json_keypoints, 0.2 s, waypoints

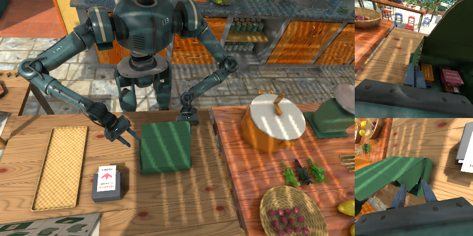R 476 -210 176, 42 51 -75, 22 -86 -46, 39. L 533 57 128, 86 -25 -45, -29 -96 -2, 2. Base. Camera 934 -288 1023, -49 31 -81, 38 92 12
{"right": {"points": [425.7, -271.2, 266.4, 469.6, -184.8, 189.8, 482.5, -235.6, 162.6]}, "left": {"points": [429.7, 87.5, 181.2, 529.5, 46.5, 127.5, 536.1, 67.9, 127.9]}, "base": [0.0, 0.0, 0.000]}

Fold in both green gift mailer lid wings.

{"right": {"points": [433.9, -269.2, 291.9, 465.9, -177.5, 210.3, 492.6, -249.8, 181.0]}, "left": {"points": [430.9, 88.7, 179.2, 529.7, 48.3, 123.5, 535.7, 67.7, 123.8]}}
